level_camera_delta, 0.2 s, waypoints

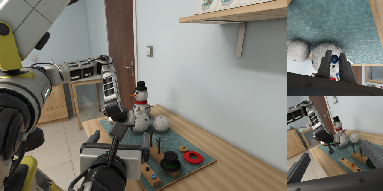R -61 229 369, 4 7 100, 100 5 -5, 110. L -80 401 733, 20 75 63, -96 2 27, 17. Base. Camera 498, -1 31 95, 100 2 0

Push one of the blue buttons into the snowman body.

R500500500 L496500520520530517483 B500500500
